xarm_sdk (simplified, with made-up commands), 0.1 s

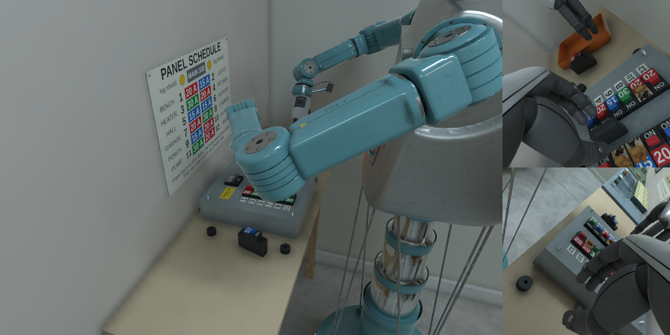R 358 -202 130, 0 0 -100, -2 100 0, 37, tips 15 21 124, 24 72 125, 6 73 125. L 420 17 133, -1 0 -100, -12 99 0, 33, tips 15 -23 124, 24 -71 126, 6 -71 125. Base. Camera 137 806 631, 32 -80 -51, -94 -35 -3
right.set_servo_cartesian([358.4, -202.1, 129.7, -180.0, -0.2, -179.0])
right.set_gripper_position(325)
right.move_thumb(15.2, 21.1, 124.1)
right.move_index(23.8, 72.4, 125.0)
right.move_middle(6.0, 73.1, 125.2)
left.set_servo_cartesian([420.2, 16.6, 133.3, 179.8, -0.3, -173.3])
left.set_gripper_position(294)
left.move_thumb(14.9, -22.8, 124.4)
left.move_index(24.1, -71.2, 125.8)
left.move_middle(6.3, -70.9, 124.8)
base.move(0.0, 0.0, 0.0)

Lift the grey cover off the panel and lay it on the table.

right.set_servo_cartesian([358.7, -202.1, 129.8, -180.0, -0.2, -179.5])
right.set_gripper_position(328)
right.move_thumb(15.4, 20.5, 124.1)
right.move_index(23.7, 72.5, 125.0)
right.move_middle(6.0, 73.1, 125.1)
left.set_servo_cartesian([429.3, 3.6, 117.3, 179.8, 0.2, -179.3])
left.set_gripper_position(298)
left.move_thumb(15.0, -22.6, 124.4)
left.move_index(24.1, -71.6, 125.7)
left.move_middle(6.3, -71.3, 124.8)
base.move(0.0, -0.1, 0.0)
